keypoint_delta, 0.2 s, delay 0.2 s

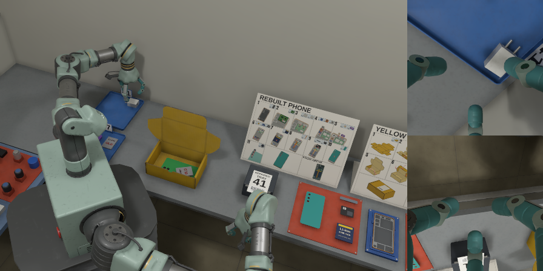R 194 1190 746, -10 97 24, -61 -25 75, 40, tips 0 -28 147, 25 14 146, -24 14 146. L -269 1241 1496, 0 100 -1, -75 1 66, 67, tips 0 42 144, 36 -20 144, -36 -20 143. Base. Camera 2151, 4 71 71, 100 -6 0

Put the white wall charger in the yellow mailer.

R500500499503501498498499505t500500500i500500500m500501500 L499519530495499490502501514t500500500i500500500m500500500 B500500500
